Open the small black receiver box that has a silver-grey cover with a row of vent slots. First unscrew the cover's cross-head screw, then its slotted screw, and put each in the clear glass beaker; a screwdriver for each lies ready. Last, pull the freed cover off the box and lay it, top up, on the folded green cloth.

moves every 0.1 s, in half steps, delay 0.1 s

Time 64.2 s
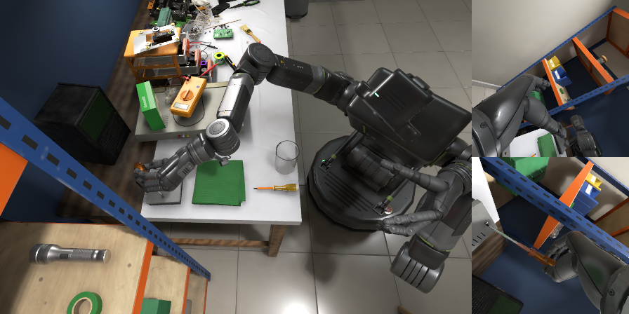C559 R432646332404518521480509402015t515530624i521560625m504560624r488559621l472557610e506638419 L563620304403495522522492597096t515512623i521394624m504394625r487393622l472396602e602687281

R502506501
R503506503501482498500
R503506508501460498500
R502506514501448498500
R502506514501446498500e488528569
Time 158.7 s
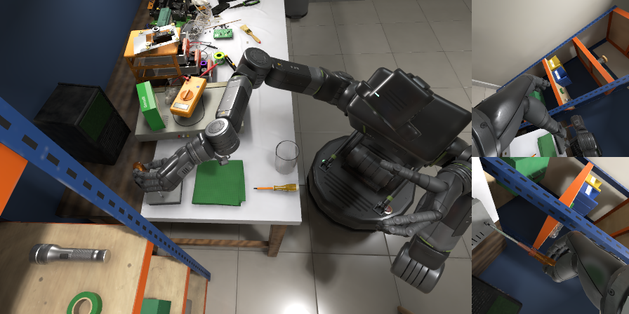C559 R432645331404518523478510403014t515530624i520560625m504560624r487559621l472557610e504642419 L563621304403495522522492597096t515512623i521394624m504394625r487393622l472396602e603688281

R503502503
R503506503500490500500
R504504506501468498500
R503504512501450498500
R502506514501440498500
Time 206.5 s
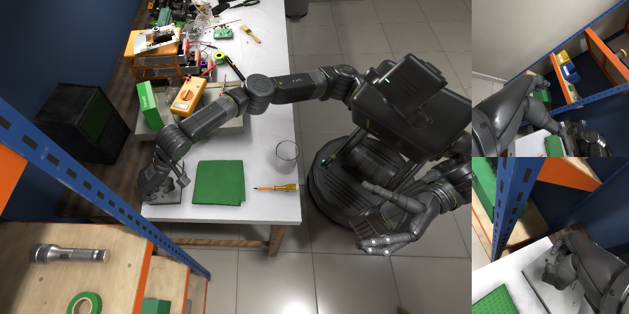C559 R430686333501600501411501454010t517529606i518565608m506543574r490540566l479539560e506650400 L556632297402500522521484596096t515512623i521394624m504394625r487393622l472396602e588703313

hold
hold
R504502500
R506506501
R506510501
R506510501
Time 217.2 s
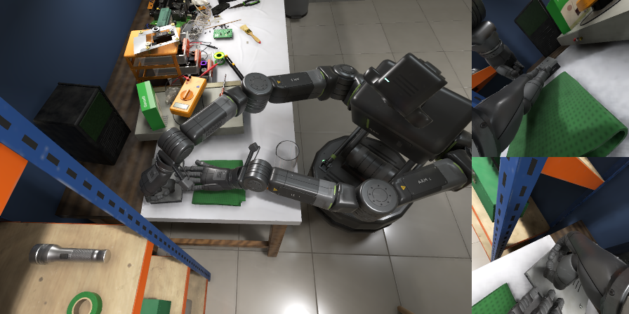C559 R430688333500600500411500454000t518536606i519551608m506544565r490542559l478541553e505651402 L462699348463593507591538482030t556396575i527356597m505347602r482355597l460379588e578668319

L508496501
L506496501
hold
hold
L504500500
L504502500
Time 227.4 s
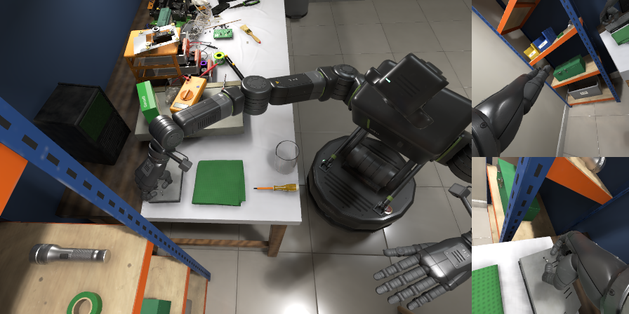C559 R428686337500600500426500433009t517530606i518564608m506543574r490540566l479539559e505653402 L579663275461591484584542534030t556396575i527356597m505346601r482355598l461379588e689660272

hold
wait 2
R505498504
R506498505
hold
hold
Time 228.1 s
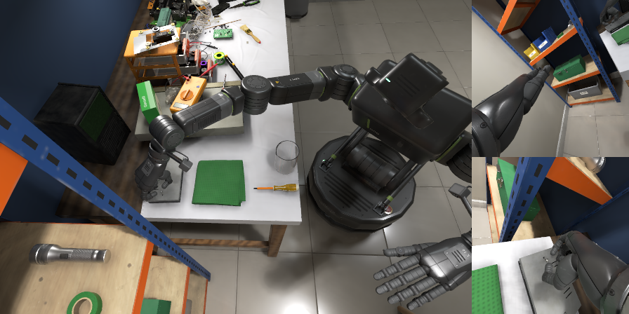C559 R428686337500600500426500433009t517530606i518564608m506543574r490540566l479539559e504653403 L579663275461591484584542534030t556396575i527356597m505346601r482355598l461379588e689660272

R504498502
hold
R504500502
R504504502
R504508502
R504512502
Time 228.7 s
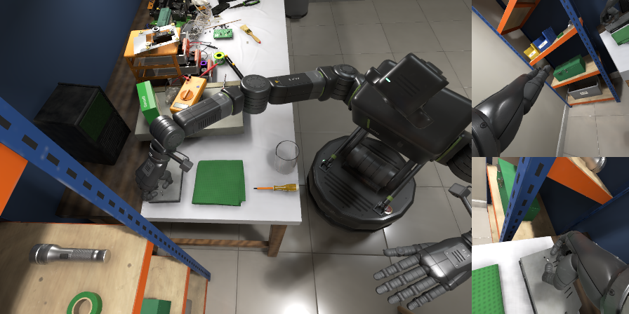C559 R428686337500600500426500433009t517530606i518564608m506543574r490540566l479539559e504654403 L579663275461591484584542534030t556396575i527356597m505346601r482355598l461379588e689660272

R504512502
R503510503
R503506503
hold
hold
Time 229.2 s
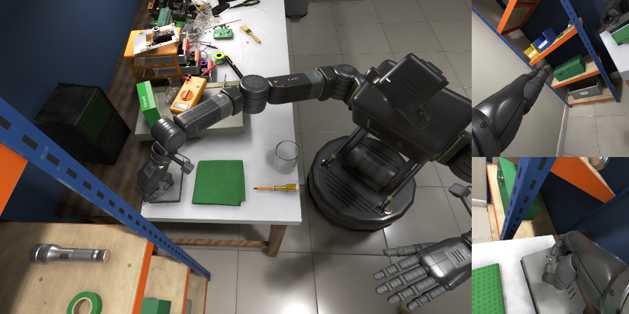C559 R428689337500600500426500433009t517530606i518564607m506543574r490540566l479539559e503655405 L579663275461591484584542534030t556396575i527356597m505346601r482355598l461379588e689660272

Rt500501500i500499500
Rt500505500i500496500
hold
Ri500496501
Ri500496501
Rt500501500i500496501
Rt500502500i500495500
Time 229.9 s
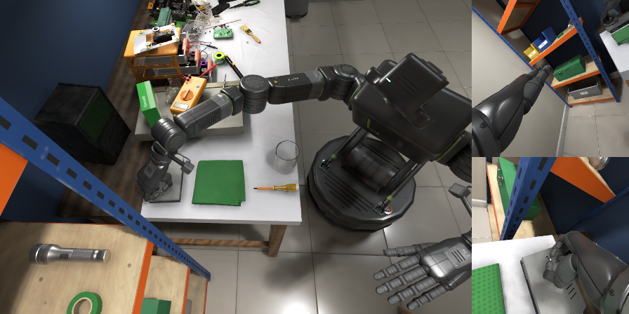C559 R428689337500600500426500433001t517535606i518559608m506543574r490540566l479539559e503655405 L579663275461591484584542534030t556396575i527356597m505346601r482355598l461379588e689660272

Rt500502500i500495500
Rt500501500i500498500
Rt500500499m500500499
Rt501502498i501498499m500500497r500500497l501500497
hold
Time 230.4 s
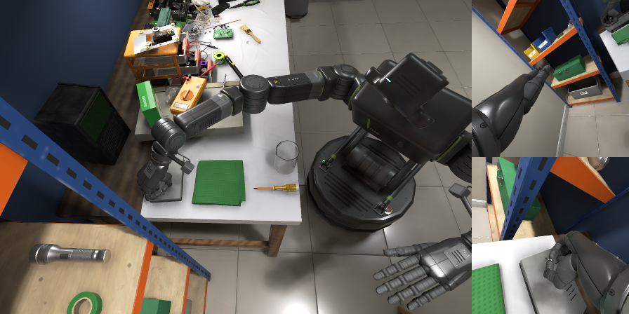C559 R428689337500600500426500433000t517536606i519555607m507543574r490540566l479539559e503655405 L579663275461591484584542534030t556396575i527356597m505346601r482355598l461379588e689660272

R503502503t500503499i500497499m500500497r500500497
Rt500503499i500497499m500500497r500500497l500500498
Rm500500497l500500498
Ri500498499m500500497r500500497l500501498
Rt500502500i500498500m500500497r500501497l501501498
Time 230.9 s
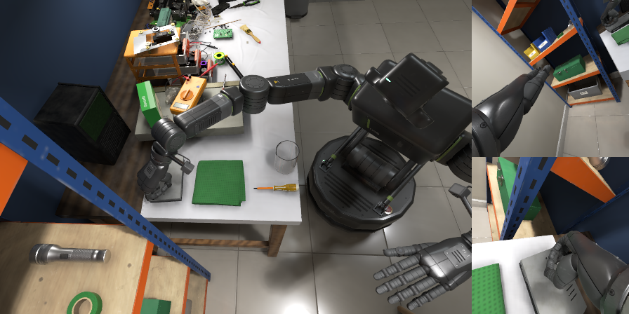C559 R428689337500600500426500433000t518539605i519552606m507543569r490540561l479539555e503655405 L579663275461591484584542534030t556396575i527356597m505346601r482355598l461379588e689660272

Rm500500497l501501498
Rm500501498l500501498
Rt500502499i500498500m500501498r500501499
hold
Rr500501499
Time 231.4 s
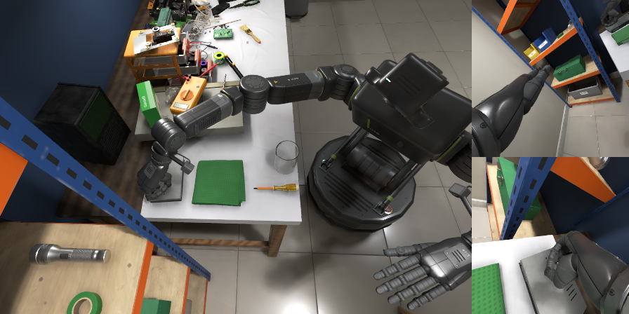C559 R428689337500600500426500433000t518539605i519551606m507544565r490541558l479541552e503655405 L579663275461591484584542534030t556396575i527356597m505346601r482355598l461379588e689660272

R504498502t500501500i500499500m500500501r500501500l500500501
R504490502m500500502r500500502
Rm500499503l500499502
R501490503i500499500
R503494503
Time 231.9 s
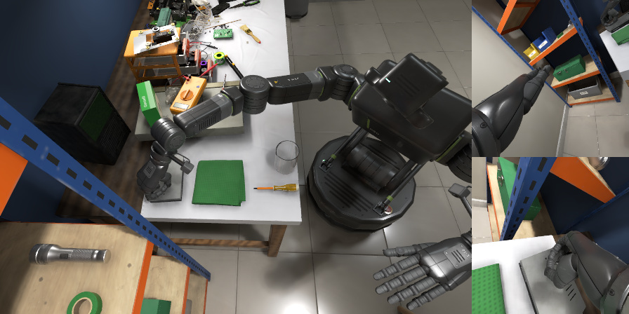C559 R428688336500600500426500433000t518539606i519551607m507544566r490542559l478541553e503655404 L579663275461591484584542534030t556396575i527356597m505346601r482355598l461379588e689660272

Rr500500501l501500501
hold
hold
R503494503t500501500i500500499m500500501
R502490505t500496500i499506500m500500502r500500502l500500502
R499486508t500492501i499511501m499500505r499500503
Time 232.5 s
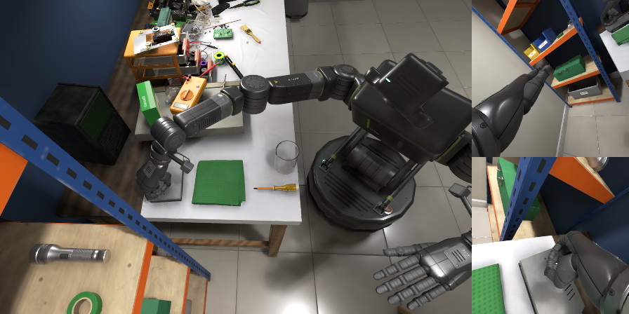C559 R428688337500600500426500433000t518539606i519552607m507543568r490542560l479540555e504654404 L579663275461591484584542534030t556396575i527356597m505346601r482355598l461379588e689660272

R495488511t500490502i498511501m499500505r499500503
R491490516m500500504l500500502
R487496518t500497500r500500502
R487498518i500501500m500500501
R492502514r500499501l500499501
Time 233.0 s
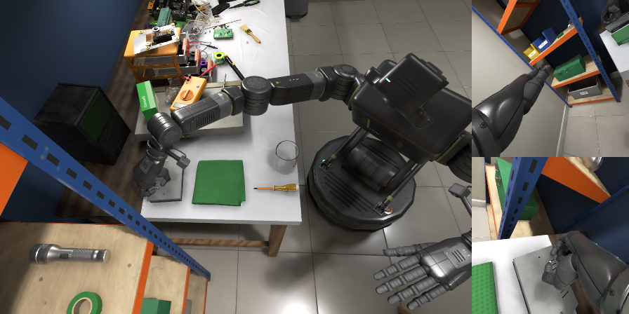C559 R426685339500600500426500433009t517529607i518564608m506543574r490542564l478540558e505653401 L579663275461591484584542534030t556396575i527356597m505346601r482355598l461379588e689660272

R498500510r500499501
hold
Rl501500501
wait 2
R505500502501494503500
R505500502501486507500
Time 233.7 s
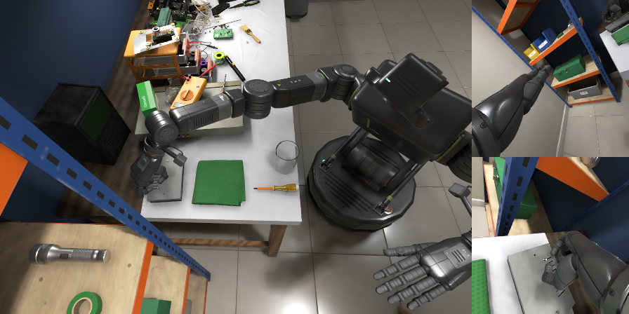C559 R424686341500600500426500433009t517529607i518564608m506543574r490541566l479539560e506653398 L579663275461591484584542534030t556396575i527356597m505346601r482355598l461379588e689660272

R506500501502478510500
R508498501501472512500
R509498500502470514500
R507500503502470514500
R506504501502472514500
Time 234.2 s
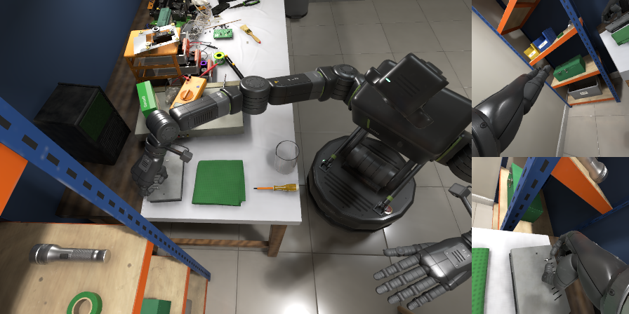C559 R424686340491600501440496420009t517529607i518564608m506543574r490541566l479539560e503655405 L579663275461591484584542534030t556396575i527356597m505346601r482355598l461379588e689660272

R506504501501474512500
R504506502501484507500
R504504502
hold
R504500502500500500500
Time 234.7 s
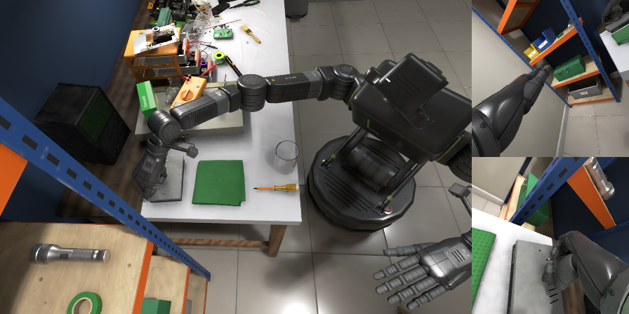C559 R424687340483599501455493411009t517529607i518564608m506543574r490541566l479539560e502657408 L579663275461591484584542534030t556396575i527356597m505346601r482355598l461379588e689660272

hold
hold
hold
R504502502
R504506502
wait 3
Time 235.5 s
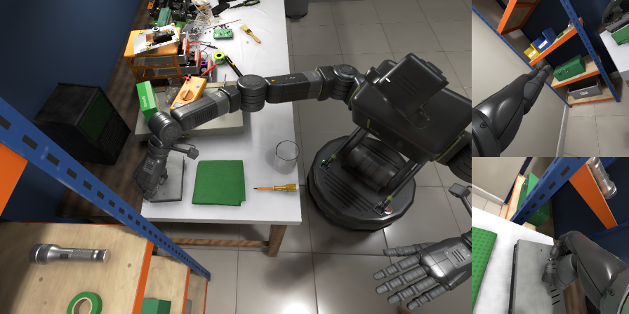C559 R425688340483599501455493411009t517529606i518564608m506543574r490541566l479539560e502658409 L579663275461591484584542534030t556396575i527356597m505346601r482355598l461379588e689660272

R504500502
hold
Rt500505500i500495500
hold
Ri501495500
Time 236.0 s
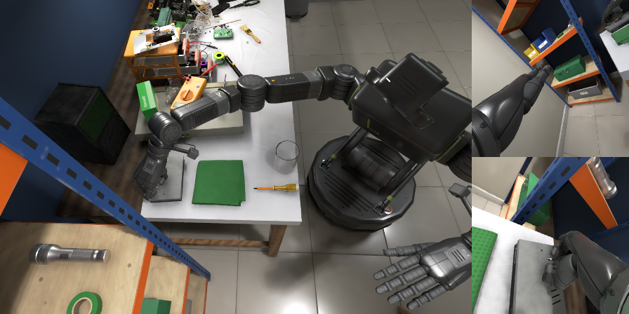C559 R425688340483599501455493411008t517530606i518563608m506543574r490541566l479539560e502658409 L579663275461591484584542534030t556396575i527356597m505346601r482355598l461379588e689660272

Ri501495500
R503500503i501495500
Rt500502500i500495500
Rt500503500i500495500
Ri500496500
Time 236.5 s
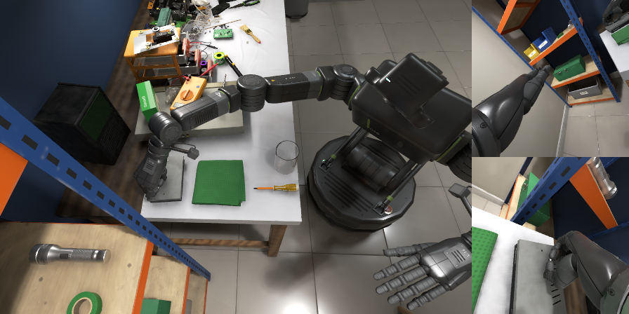C559 R425689340483599501455493411000t517535606i519555608m506543574r490541566l479539560e502658409 L579663275461591484584542534030t556396575i527356597m505346601r482355598l461379588e689660272

Rt500499500i500499500
Rt501501498i501498498m500500499r500500499l500500499
Ri501497498m500500497r500500497l500500497
Rt501503499
Rm500500497r500500497l501500497
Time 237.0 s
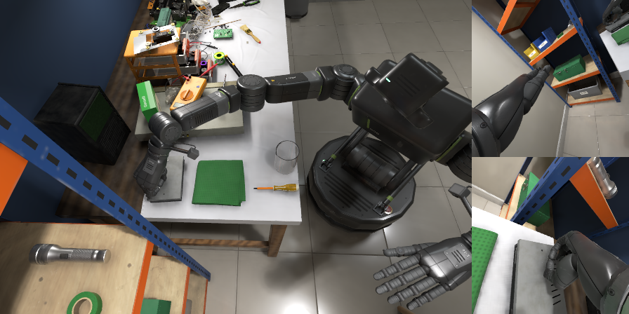C559 R425689340483599501455493411000t517536605i519553607m506543573r490541565l479539559e502658409 L579663275461591484584542534030t556396575i527356597m505346601r482355598l461379588e689660272

Ri500498500m500500497r500500497l501501498
Rm500500497l501501498
hold
R502494501t500502499m500501498r500501498l500501498
R501490503
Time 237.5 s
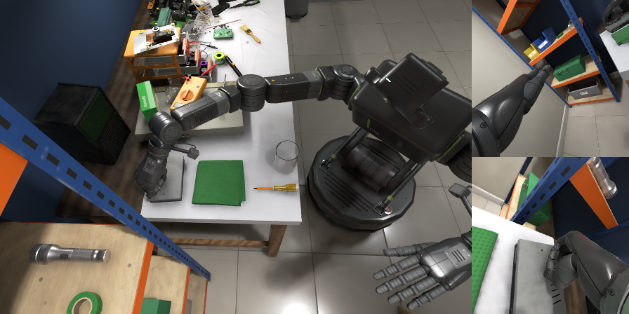C559 R425689340483599501455493411000t518536606i519553607m506543568r490541561l479540555e502658409 L579663275461591484584542534030t556396575i527356597m505346601r482355598l461379588e689660272

R504484502
R504480502
R504478502
R504478502
R504480502
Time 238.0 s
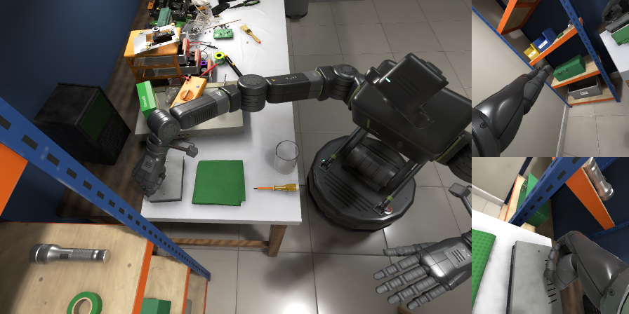C559 R425686340483599501455493411000t518536606i519553607m506544567r490541559l479541553e502656407 L579663275461591484584542534030t556396575i527356597m505346601r482355598l461379588e689660272

R503484503t500503498i500498499
hold
hold
R504498502t500503499
hold
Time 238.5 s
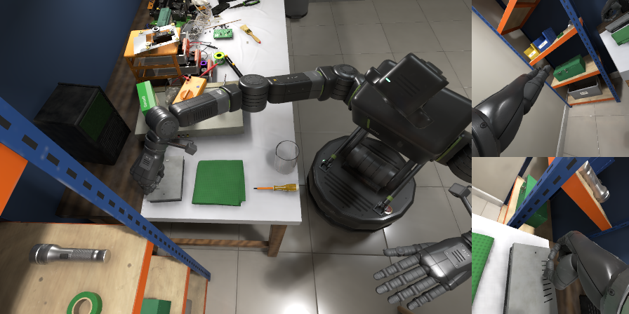C559 R424683340483599501455493411000t518536606i519552607m506544567r490541559l479541553e503654405 L579663275461591484584542534030t556396575i527356597m505346601r482355598l461379588e689660272

hold
R520488505
R540480509500498500500
R559468516501496498500e486492575
R571462519500496496500e493484574
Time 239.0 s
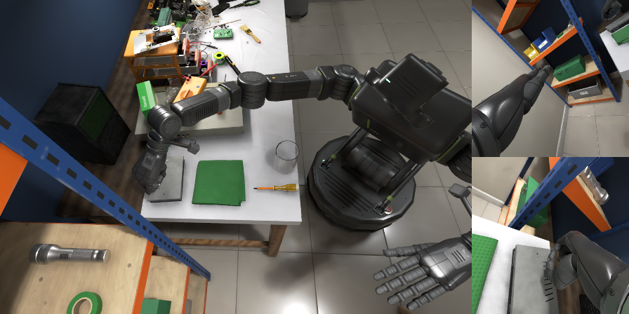C559 R428681340483599501455493411000t517537606i519552607m506544567r490541559l479541553e502655411 L579663275461591484584542534030t556396575i527356597m505346601r482355598l461379588e689660272

R578458518500496496500
R579460519500496496500
R580462517500494496500
R579464519500494496500
R582468518500494496500
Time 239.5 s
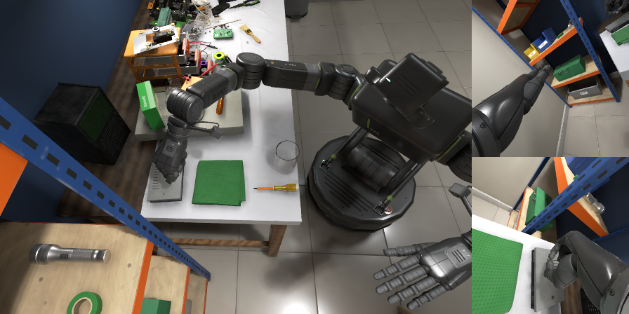C559 R446672344486599500458494409000t517537606i519552607m506544567r490541559l479541553e501651429 L579663275461591484584542534030t556396575i527356597m505346601r482355598l461379588e689660272

R582474518500494496500
R584482518501492494500e505492537
R586488519501492494500
R588492520501492494500
R588496518501494494500
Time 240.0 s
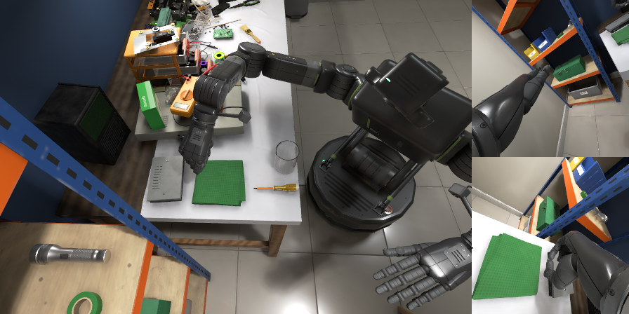C559 R466667348489599500463496407000t517537606i519552607m506544567r490541559l479541553e502650440 L579663275461591484584542534030t556396575i527356597m505346601r482355598l461379588e689660272

R587496517501492494500
R587494517501492494500
R588496520501492494500
R588496520501492494500e508494521
R586496519501492494500
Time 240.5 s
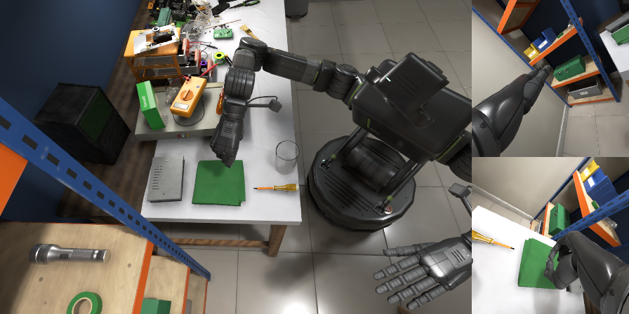C559 R488666352493600499469497405000t517537606i519552607m506544567r490541559l479541553e503651447 L579663275461591484584542534030t556396575i527356597m505346601r482355598l461379588e689660272

R586496519502492495500
R580498517502494495500
R576500517500494496500
R572506515500494496500
R570510516
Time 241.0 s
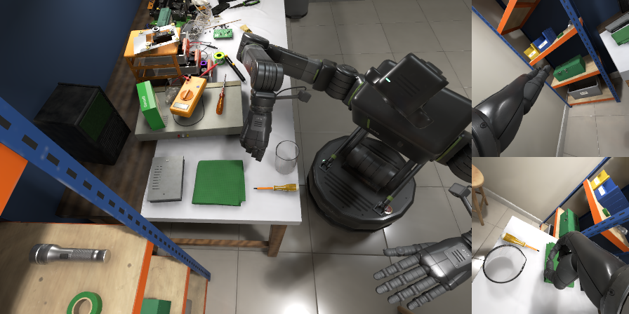C559 R508666357497600500474499403000t517537606i519552607m506544567r490541559l479541553e504650451 L579663275461591484584542534030t556396575i527356597m505346601r482355598l461379588e689660272

R566514515502496496500
R560516514e503496508
R548514511499498497500t500504498i500498500
R536508508
R520504505501498498500
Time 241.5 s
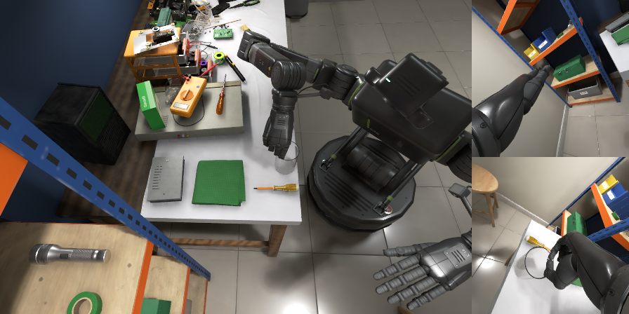C559 R523670360499600500477500403000t517537606i519552607m506544567r490541559l479541553e505649454 L579663275461591484584542534030t556396575i527356597m505346601r482355598l461379588e689660272

hold
hold
hold
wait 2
R500498500
R498498499
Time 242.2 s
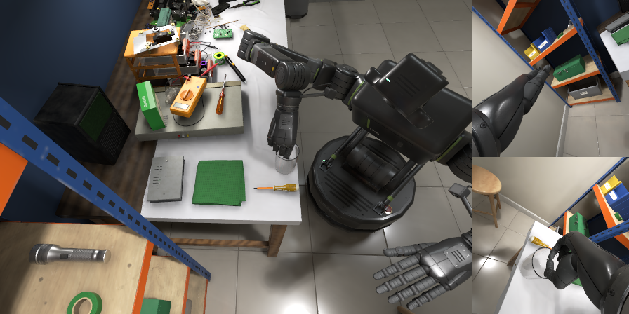C559 R526671360500600500478500402000t517537606i519552608m506544567r490541559l479541553e505649453 L579663275461591484584542534030t556396575i527356597m505346601r482355598l461379588e689660272

hold
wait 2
Rt500502499i500498499
Rt499500500i500499500
Rt500499500i500501500
Rt500498500i500502500
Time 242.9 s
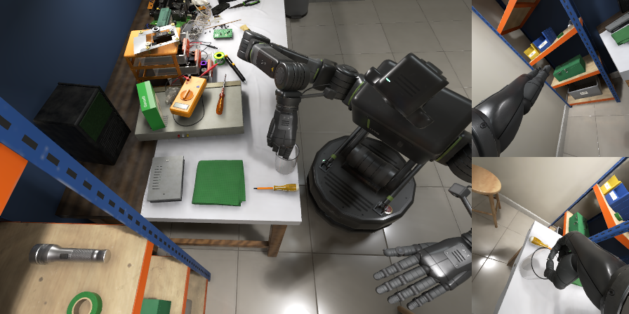C559 R525671360500600500478500402000t517537606i519552608m506544567r490541559l479541553e505649453 L579663275461591484584542534030t556396575i527356597m505346601r482355598l461379588e689660272

Rt501497500i500504500
Rt500492500i498510500m500500502r500499503l500499502
Rt500491501i498511500r500498503l500499504
Rt500495501m500500502r500498503l500499504
Rt500499500m500500502r500500502l501499503
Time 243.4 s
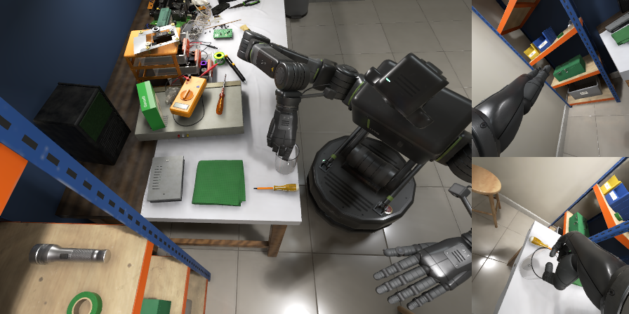C559 R525671360500600500478500402008t517529607i518562608m506544568r490540561l478540555e505649453 L579663275461591484584542534030t556396575i527356597m505346601r482355598l461379588e689660272

Rm500500505r500500502l501499502
Rm500499505r500500502
Rr500500502l500500501
hold
Rr500501501
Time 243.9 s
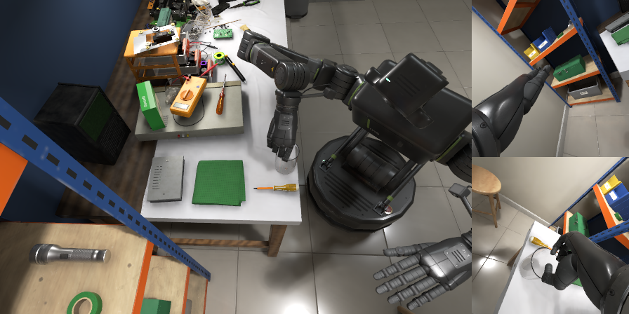C559 R525671360500600500478500402011t517528607i517565608m506543574r490539565l479539559e505649453 L579663275461591484584542534030t556396575i527356597m505346601r482355598l461379588e689660272

hold
hold
hold
R501482492
R501466483
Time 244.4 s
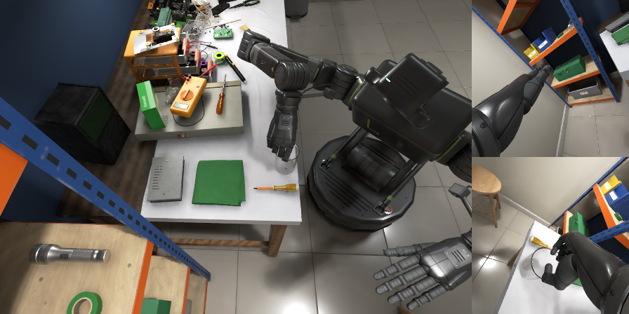C559 R525671360500600500478500402011t517528607i517565608m506543574r490540566l479539559e505649453 L579663275461591484584542534030t556396575i527356597m505346601r482355598l461379588e689660272

R500456476
R501460478
R501472487
hold
R500496500
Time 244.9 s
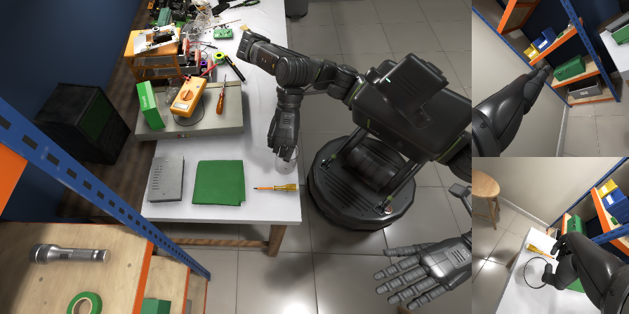C559 R525663355500600501478501402011t517528607i517565608m506543574r490540566l479539559e505645447 L579663275461591484584542534030t556396575i527356597m505346601r482355598l461379588e689660272

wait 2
Rt500499501i500501502m500500501
Rt501493508i499509510m499501509r500499505l500500501
Rt501479517i498523517m498514534r499501525l501498515
Rt501470515i502532513m498544547r496526550l499510538
Rt498469507i503525505m499557538r497558549l494542546
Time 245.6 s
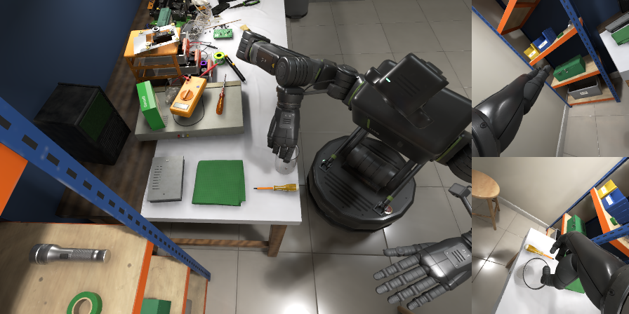C559 R525663355500600500478500402026t518520616i516577620m505544588r490538575l479538564e505645447 L579663275461591484584542534030t556396575i527356597m505346601r482355598l461379588e689660272

Ri503515499m500541517r499558528l492564526
Rt497490499i503506499m500522501r501534506l492552503
Rm500511499r501517498l499522494
Ri502501500m500507499r500509498l501508496
hold
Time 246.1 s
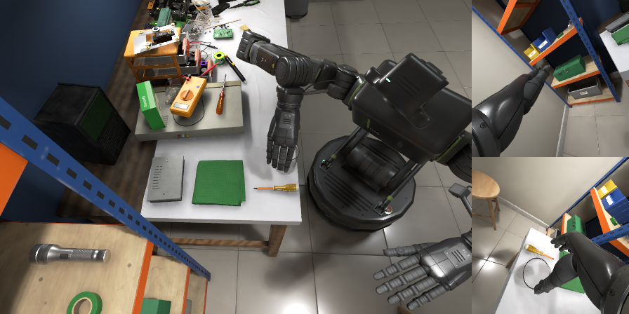C559 R525663355500600500478500402096t515488623i520605625m504603625r488600623l471599605e505645447 L579663275461591484584542534030t556396575i527356597m505346601r482355598l461379588e689660272

hold
R500498500503490508500t500510501i500494501m500494500r500495500l500492504
R499498497507478514500t500515501i500489501m500489500r500489500
R498496495512464521500t500515501i500487501m500488500r500489500l500490504e499488473
R496496494517456525500t500512500i500489500m500488500r500489500l500490503
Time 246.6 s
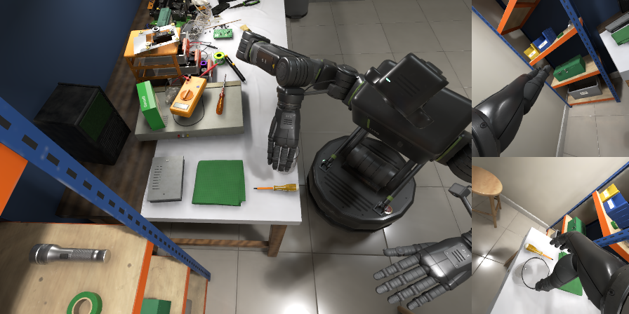C559 R525663355495600502484502401087t515497624i521598626m504600625r488600622l472596607e504644445 L579663275461591484584542534030t556396575i527356597m505346601r482355598l461379588e689660272

R495496491517450530500t500513500i500489500m500488500r500489500l500490502
R495498491518448528500t500513500i500490500m500488500r500489500l500488501
R495500491519448526500t500512500i500489500m500488500r500489500l500488500
R494500493521448527500t500510500i500489500m500488500r500488500l500490500e501488465
R494502493522446525500t500508500i500488500m500488500r500488500l500496500
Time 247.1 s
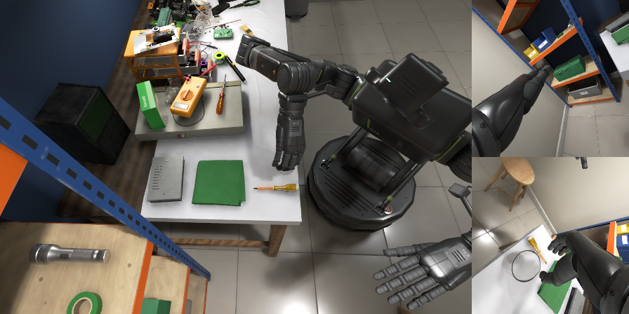C559 R522662353471595510523518404048t515517625i521581626m504581625r488582622l472578610e504642437 L579663275461591484584542534030t556396575i527356597m505346601r482355598l461379588e689660272

R494504493521446523500t500503499i500497499m500498499r500493500l500498500
R493506490521446521500t501519495i499489498m500495499r500494500l500497500
R493506490521446521500t500501500i500497500m500497500
R495506491522446519500t501510498i500493499m500496500
R495506491523446517500t499492502i500502501m500500501e503496464
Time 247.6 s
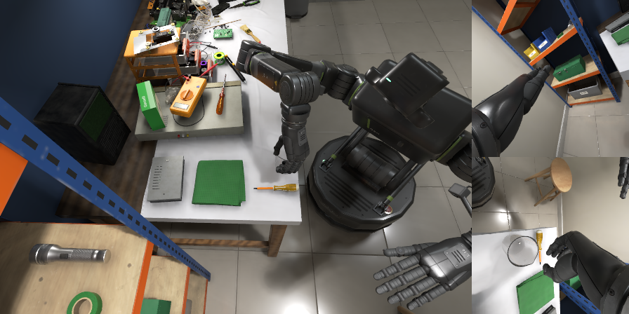C559 R520664350448585508557541429020t516533622i521566625m504569625r488569622l472571610e504640428 L579663275461591484584542534030t556396575i527356597m505346601r482355598l461379588e689660272

R496506489521444516500m500500501e505494465
R497504488522444514500
R498502486520444514500m500499500
R499502484521444512500
R500502485520444509500
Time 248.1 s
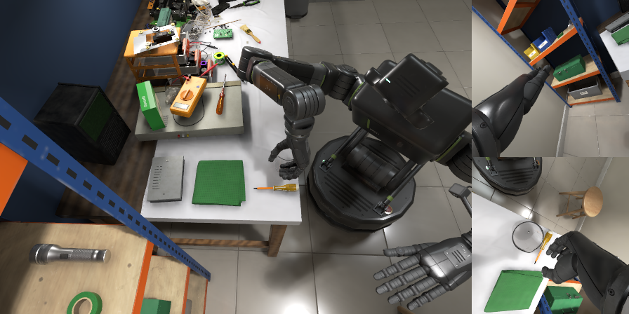C559 R518665346437577496575560471028t515525624i521568626m504569626r488568622l472571610e505639419 L579663275461591484584542534030t556396575i527356597m505346601r482355598l461379588e689660272

R501502483518442508500e511486470
R502500481518442508500e514478478
R505496480519440506500e517476473
R506498481520442505500e516480474
R506498481518442504500e517480473
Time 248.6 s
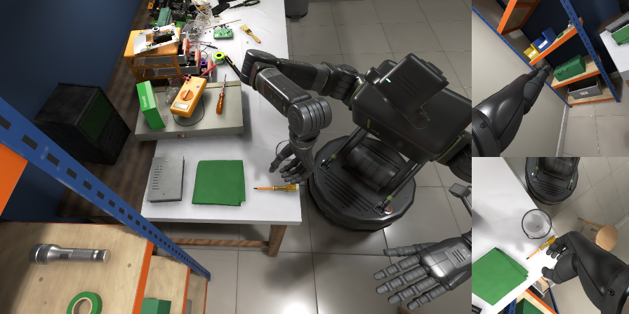C559 R519666341438575477573566518028t514525624i521568626m504568626r488568622l472571610e508636412 L579663275461591484584542534030t556396575i527356597m505346601r482355598l461379588e689660272

R507502484519442502500e517482473
R507500484520442500500e515486476
R509502484521440498500e517486473
R508504486521442498500e518484475
R509506489521442497500e515490476
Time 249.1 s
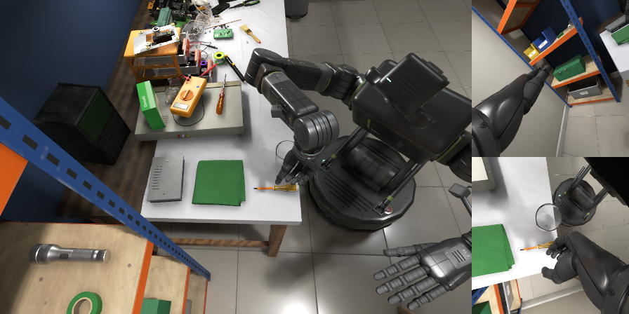C559 R521666335453580462552560561028t514525624i521568626m504568626r488568622l472571610e512631406 L579663275461591484584542534030t556396575i527356597m505346601r482355598l461379588e689660272

R510506492522444495500e519486473
R511508496525444494500e516492474
R510510498524448491500e516494470
R510520502526458492500e509508471
R506532505527470493500e511506470
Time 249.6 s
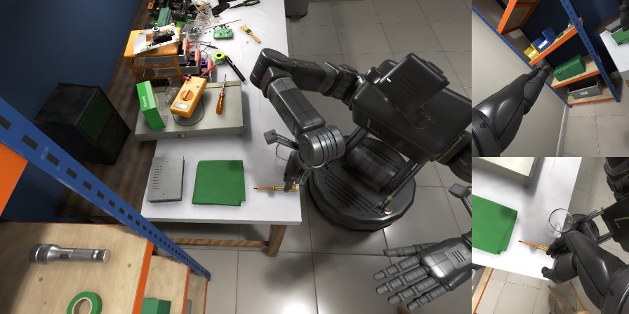C559 R524669333476589462518543589028t514525624i521568626m504568626r488568622l472571610e516628400 L579663275461591484584542534030t556396575i527356597m505346601r482355598l461379588e689660272

R505546509528482495500e514502469
R501550512528492497500e516500470
R501544512522498499500e512504475
R499534511515500500500e509504480
R499516506509500500500
